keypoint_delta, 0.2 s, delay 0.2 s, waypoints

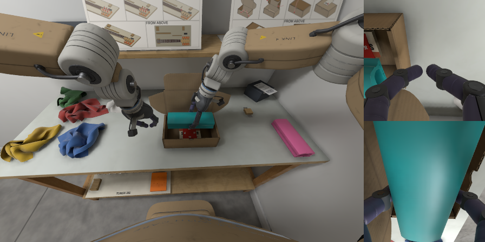R 39 396 351, -32 95 -1, 3 -1 -100, 60, tips 0 -41 146, 0 36 146. L -133 376 305, 6 96 28, -100 7 -4, 4, tips 0 11 146, 0 -10 147. Base. Head -3 49. Camera 1313, 0 76 66, 100 0 0

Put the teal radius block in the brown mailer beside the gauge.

R501564500501500486500500515t500524495i500466490 L501500499494500502503500502t500501499i500500500 B500500500
